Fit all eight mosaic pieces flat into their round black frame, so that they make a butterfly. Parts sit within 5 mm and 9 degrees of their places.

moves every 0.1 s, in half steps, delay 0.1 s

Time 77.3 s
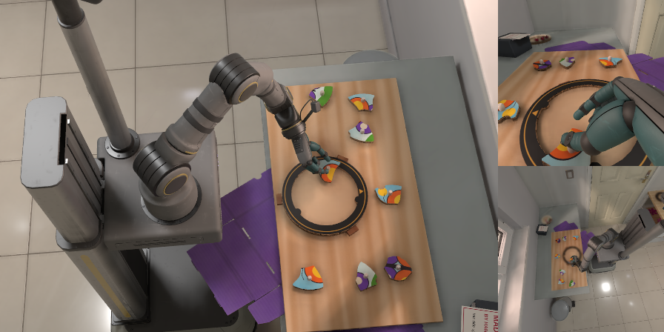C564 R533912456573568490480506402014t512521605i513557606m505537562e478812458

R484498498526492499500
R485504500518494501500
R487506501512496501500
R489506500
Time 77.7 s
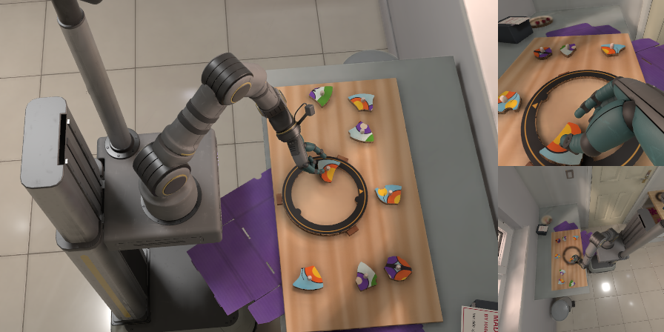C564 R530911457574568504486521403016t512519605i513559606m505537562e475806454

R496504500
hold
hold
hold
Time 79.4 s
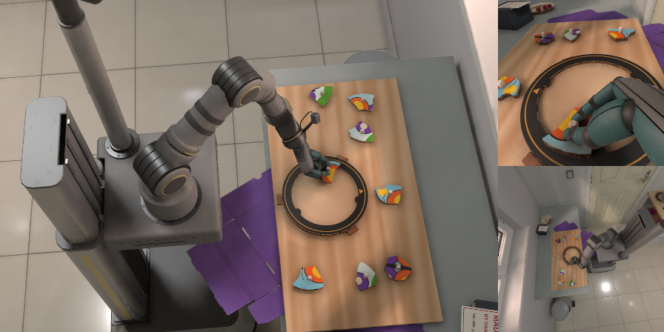C564 R534920457573568506486523404002t513528605i513549607m505537562e480813457

Rt501506498m500500498
Rt501506499
Ri500498499m500500497
Ri500497499
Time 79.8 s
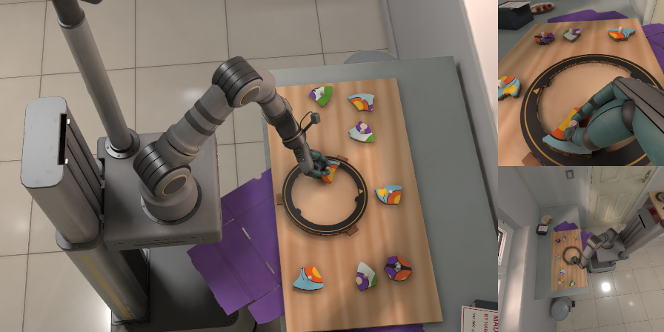C564 R534920457573568506486523404002t513528605i513549606m505537561e480813457

hold
R502494499
R501484497
R501470497497502499500
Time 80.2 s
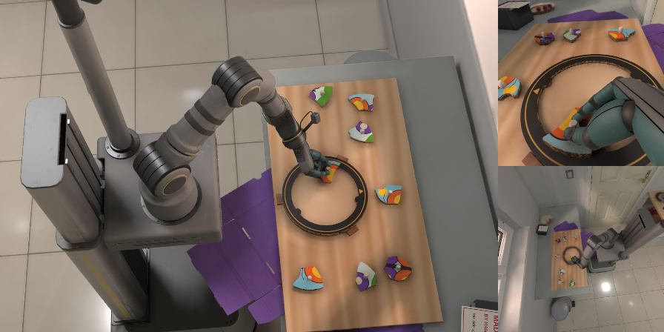C564 R534920457573568506486523404002t513529605i513549606m506537559e480813457

R499458498494508501500
R502460499486514502500
R503476497480520505500
R504498494478520505500
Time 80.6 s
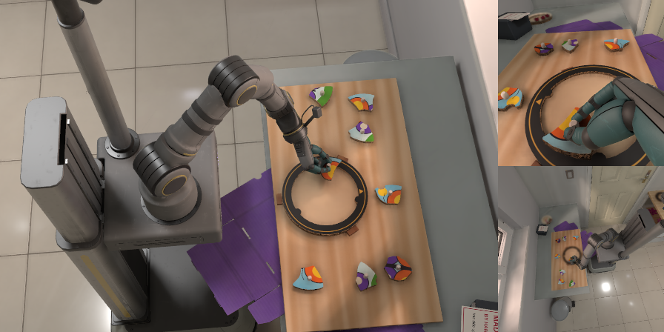C564 R534913457573569499482519403002t513529605i513549606m506537559e478810455

R502516495481518506500
R501524497486512504500
R502526499
R502520499
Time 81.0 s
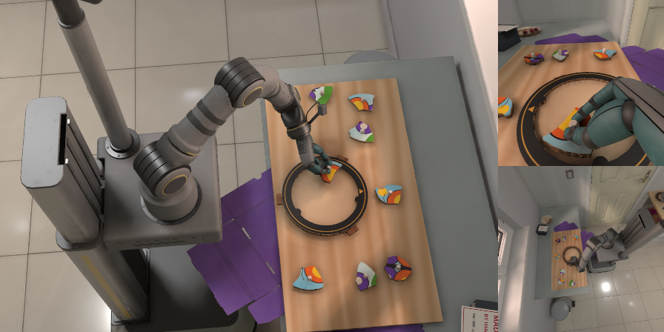C564 R535916456570570485472508404002t513529605i513549606m506537559e481815458

hold
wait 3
R499500498
R498500496498498501500
R498504496497498499500
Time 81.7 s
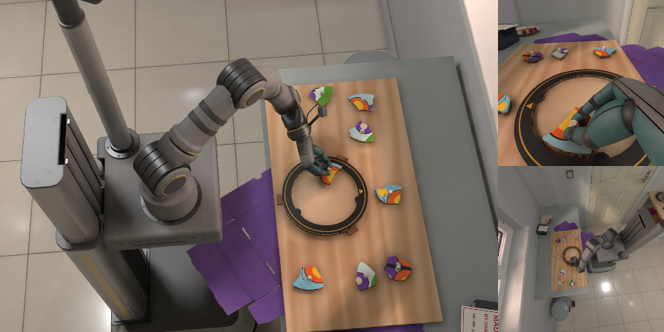C564 R535918456570570484472507404002t513529605i513549606m506537559e482818459

R499508498
R499512498
R500514500
R499512498
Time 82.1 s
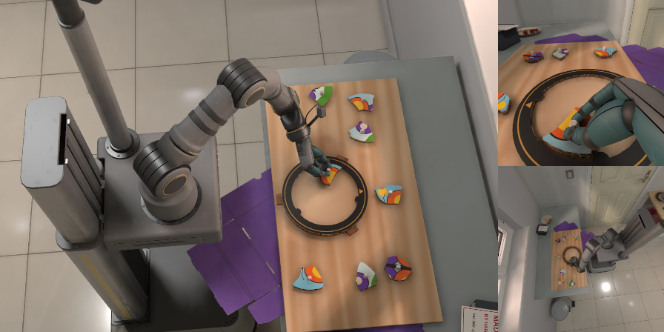C564 R534919456570569484472506404002t513529605i513549606m506537559e482819460

R500510500501498502500
R500506500500496500500
R500504500
R500504500500498500500
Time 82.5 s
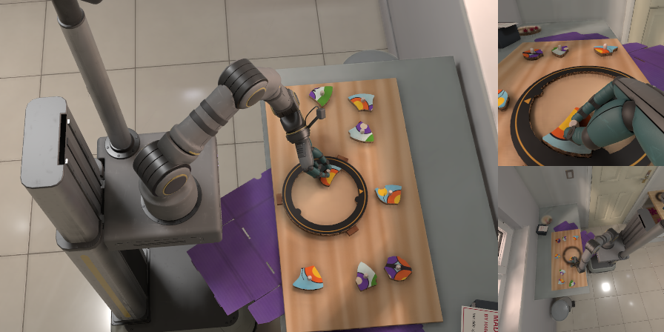C564 R534921456570570485473506404002t513529605i513549606m506537559e482820460

hold
hold
R499500498
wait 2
Rt500503499
R501498497t500501500i500499500
Rt500499500i500501500
Rt500499500i500502500
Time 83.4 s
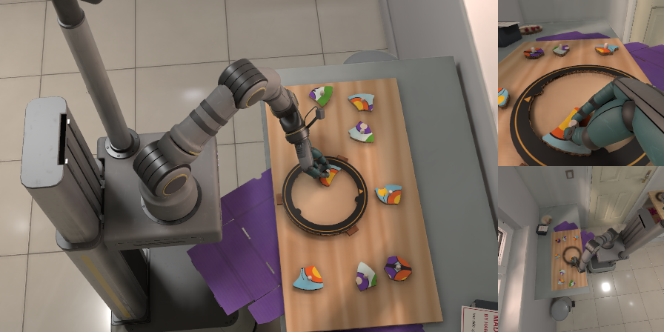C564 R534921456570570485474506404002t513528605i513549606m506537559e482821461

R502496499t500498500i500502500
R502492499t500497500i499503500
R500482500t500495500i499506500m500500501
R500472500500498500500t500493500i500508500m500500502
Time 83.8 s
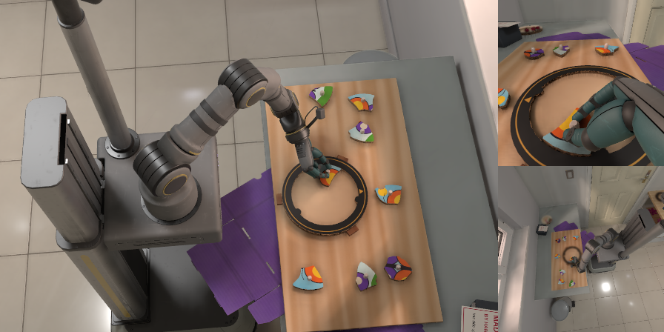C564 R534921456570570485474506404006t513526605i513552606m506537559e482820460

R500464504500486500500
R500460511500474500500m500500502
R501466517499462498500i500501500
R502474523499456498500
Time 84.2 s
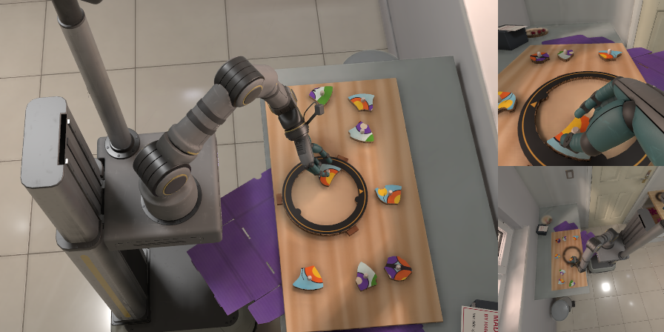C564 R534916457571570490480506402016t513520605i513559606m506537561e480815459

R502486530499452498500
R502492534500450500500
R502498534499450498500
R504500533497450499500
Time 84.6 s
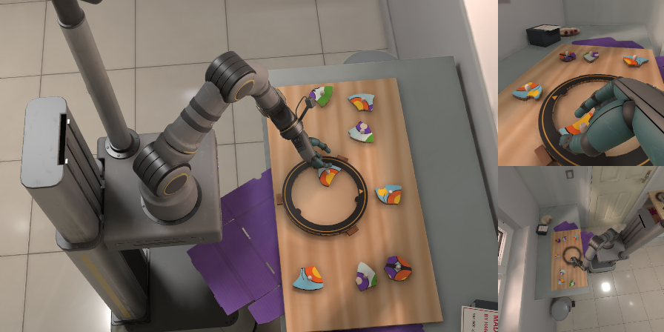C564 R535912463572569509507506400016t513519605i513560606m506537562e476810458

R504500533499452498500
R505500535499452498500
R504500533500452500500
R505502535500450500500
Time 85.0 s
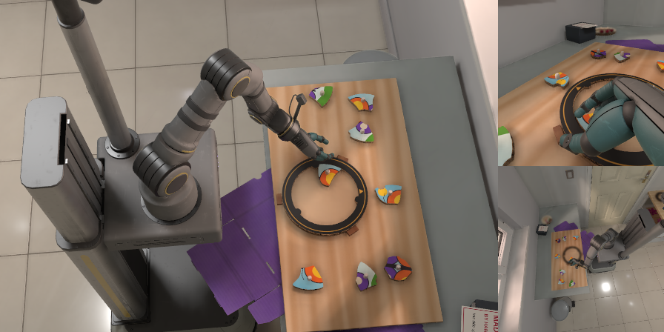C564 R535912469567568528534504406016t513519605i513560606m506537562e474809459

R505500535500450500500
R505500535501450497500
R507500534501450497500
R507502534501450497500
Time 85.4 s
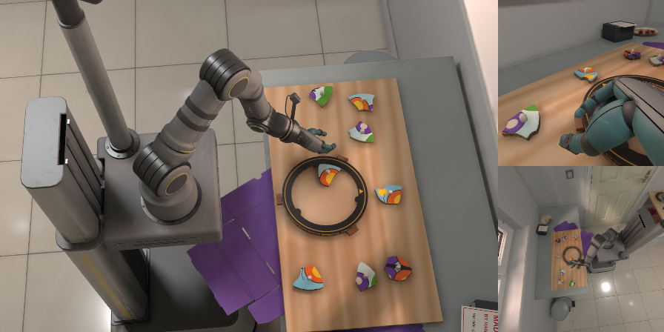C564 R536913476557568546560504420016t513519605i513560606m506537562e474808458

R507502534500450500500
R505500535502450499500
R508500536502450499500
R508500536501450497500
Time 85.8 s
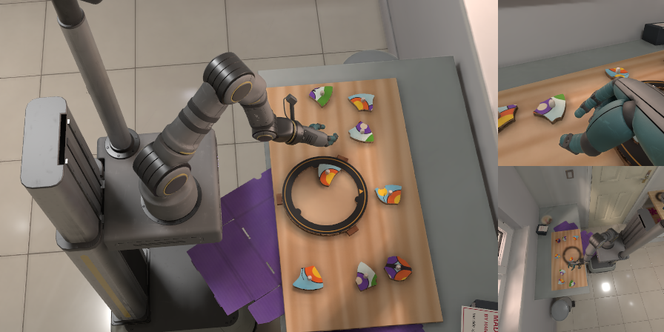C564 R536913483542568560580503440016t513519605i513560606m506537562e476808455

R508500538501450497500
R506500537501450497500
R506500537502450499500
R508500536502450499500
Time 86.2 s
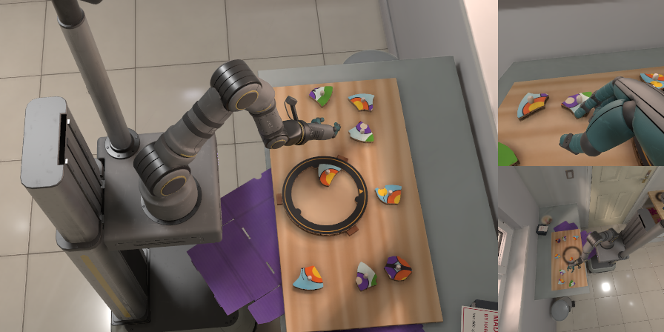C564 R537913489524567570594502465016t513519605i513560606m506537562e480809451

R508500538502450499500
R508500538502450499500e525518478
R507500539502450499500
R507500539502448499500
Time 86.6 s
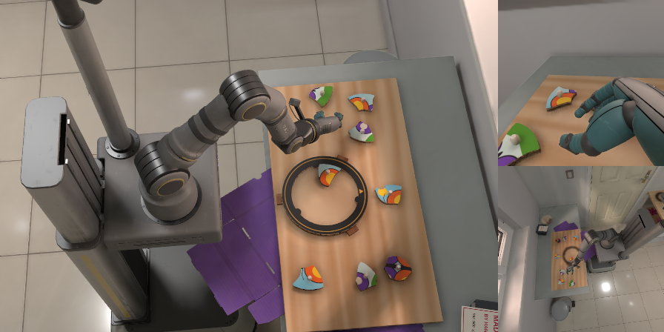C564 R537913496504567575600502493016t513519605i513560606m506537562e484811447

R507500541502448499500
R509500540502450499500
R507502539502450499500
R507504539502450499500
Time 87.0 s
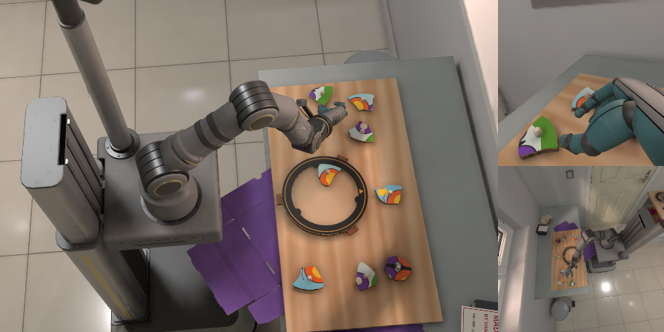C564 R538914503482566573597501523016t513519605i513560606m506537562e489816443

R506506537502452499500
R506508537502454499500
R505510531502460499500
R503510527500466500500
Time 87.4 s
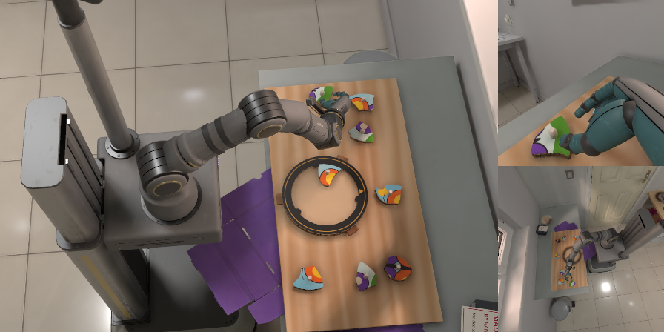C564 R538915510463565566588501548016t513519605i513560606m506537562e493823442

R501508522500476500500
R501506517499486498500
R500504511
hold
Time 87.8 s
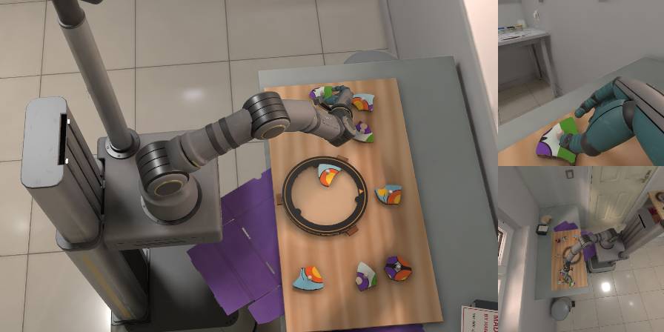C564 R538916514453565559578501562016t513519605i513560606m506537562e495829445

hold
hold
R497502503
R493508510
R488516517
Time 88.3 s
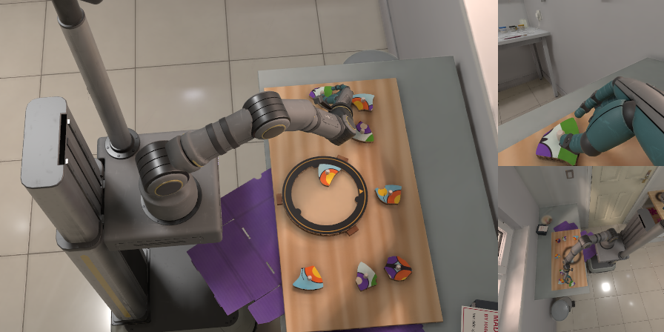C564 R538917515453566559578500563016t513519605i513560606m506537562e495830446

R485524520
R485526520
R487526515t500504500i500495500
R493518510t500507500i500493500
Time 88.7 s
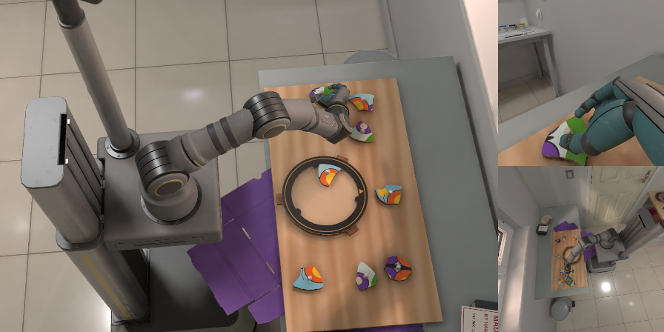C564 R536920518453566559578500563016t513519605i513560606m506537562e495832447

R495514504i500493500
Rt500506500i500493500
Rt500506500i501493500
Rt500506500i501492500
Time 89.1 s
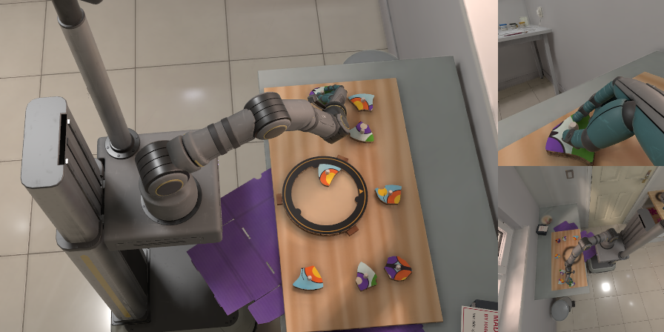C564 R535923519453566559578500563005t513526605i513552606m506537562e495834448

Rt500502499i501495499
Rt500504498i501495498m500500499
Rm500500498
hold
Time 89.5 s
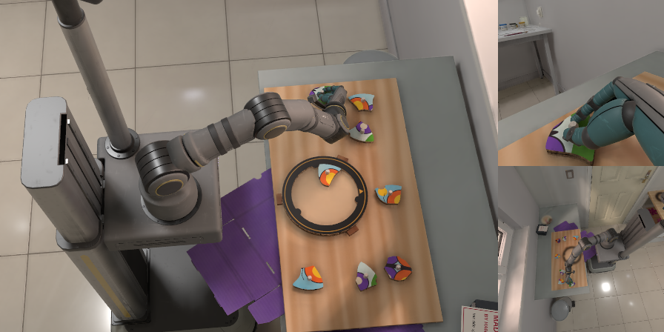C564 R535923519453566559578500563002t513527605i514548606m506537562e495834448

Rm500500498
hold
hold
R501486497
